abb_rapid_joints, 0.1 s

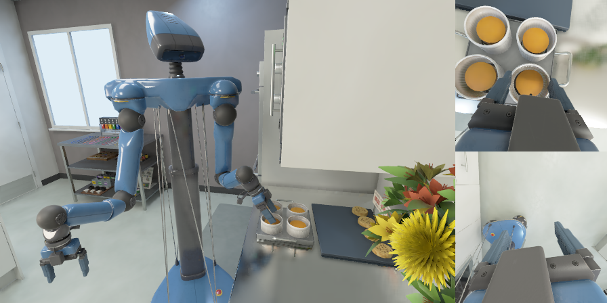R joints 29 15 102 1 -117 -29, 474 -426 45, 0 0 -100, 0 -100 0, 94. L joints 7 -14 136 -28 -99 46, 391 355 89, 26 50 -83, 89 -46 0, 78. Torso joints 750. Base. Camera 1199 -26 663, -93 21 -30, 23 97 -2
T_ROB_R: MoveAbsJ [29.3,15.4,102.0,0.5,-116.6,-29.0], vmax, fine, tool0;
T_ROB_R: g_MoveTo 94.0;
T_ROB_L: MoveAbsJ [6.6,-14.1,136.1,-28.3,-99.1,46.0], vmax, fine, tool0;
T_ROB_L: g_MoveTo 77.9;
Set_torso [750.2];
Set_base [0.0,0.0,0.0];

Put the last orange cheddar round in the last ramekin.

T_ROB_L: MoveAbsJ [7.0,-13.5,136.8,-28.2,-100.0,45.2], vmax, fine, tool0;
